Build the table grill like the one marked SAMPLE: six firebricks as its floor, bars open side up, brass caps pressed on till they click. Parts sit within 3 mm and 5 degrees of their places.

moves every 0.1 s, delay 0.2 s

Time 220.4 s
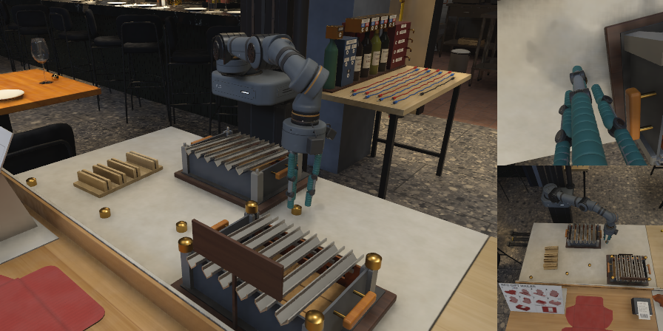C524 R532625479496600496402497519038e513544537

R500506499
hold
R500500500
R500500500500500500478
hold
hold
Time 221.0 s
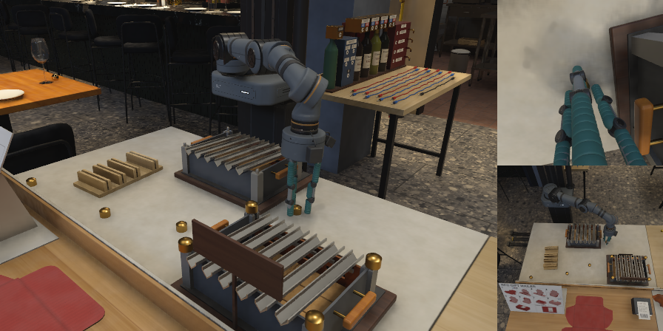C524 R532630479496600496402497519038e513548536

hold
hold
hold
hold
hold
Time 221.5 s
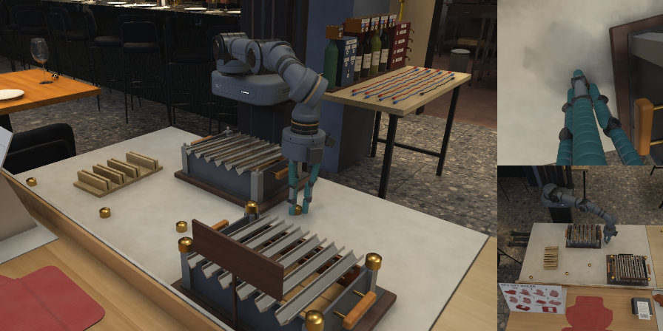C524 R532630479496600496402497519025e513548536

hold
hold
R500493500
R500485500
R500472501
R500461502500499500500
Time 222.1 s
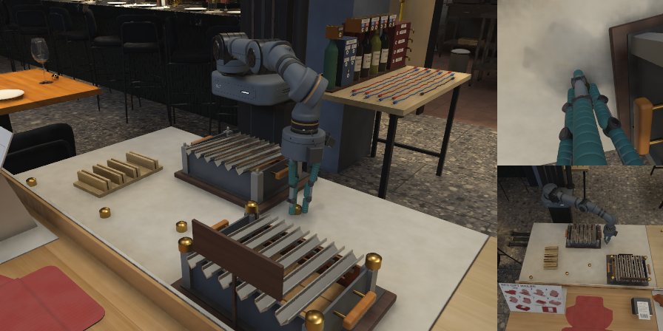C524 R532629479497600496402497519024e513547536

R500455508500497500500
R501455515500495500500
R502460524501491500500e491468519
R503465533502487500500e490469522
R504472539502484500500
